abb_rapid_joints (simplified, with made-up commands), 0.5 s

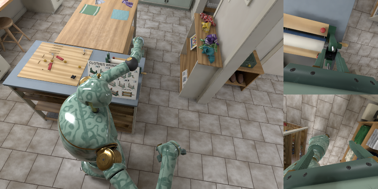R joints 124 76 -92 128 159 -133 103, 342 -331 273, 0 0 -100, 0 -100 0, 110. L joints 112 1 108 67 -82 -95 25, 520 522 173, 0 0 -100, 87 -49 0, 31. Torso joints 333. Base. Camera 90 -420 1219, 27 47 -84, 92 -37 9
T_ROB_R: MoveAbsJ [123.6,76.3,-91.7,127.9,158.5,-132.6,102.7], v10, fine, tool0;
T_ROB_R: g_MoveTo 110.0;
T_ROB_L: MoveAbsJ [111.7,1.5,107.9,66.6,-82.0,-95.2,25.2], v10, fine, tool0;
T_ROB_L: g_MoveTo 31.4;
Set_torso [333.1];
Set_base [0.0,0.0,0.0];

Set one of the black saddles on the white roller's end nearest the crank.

T_ROB_L: MoveAbsJ [110.0,1.6,108.2,66.6,-81.2,-93.8,24.2], v40, fine, tool0;
T_ROB_L: g_MoveTo 0.3;
Set_base [0.2,-0.1,0.0];
